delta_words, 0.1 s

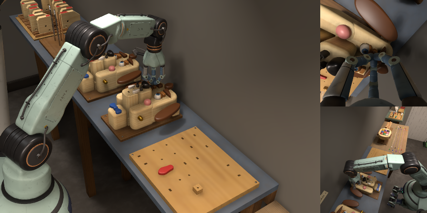R -12 840 1316, 0 100 0, 84 0 54, 0, tips 0 -7 145, 6 3 145, -5 3 145. Base. Camera 957, 1 59 80, 100 -2 0

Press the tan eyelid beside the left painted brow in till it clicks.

R right 3 up 10 away 3 tipaway 0t500496501i499500501m502499501 B500500500
